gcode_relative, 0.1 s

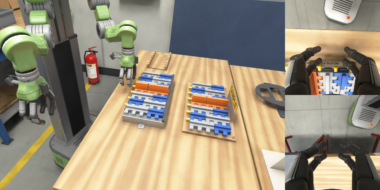R 342 -474 972, 0 0 -100, -25 97 0, 31, tips 19 -24 147, 18 24 147, -18 23 147, -18 -24 146. L 409 -23 898, 0 0 -100, -26 97 0, 60, tips 18 38 147, 18 -38 146, -18 -38 147, -18 38 147. Base. Camera 877 -775 1434, -37 73 -58, 88 47 3

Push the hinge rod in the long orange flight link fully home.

T1 G91 G1 X0.0 Y0.0 Z0.0 A0.0 B0.0 C0.0 S30.9
T2 G91 G1 X3.2 Y0.9 Z-0.3 A0.0 B0.0 C0.0 S60.4
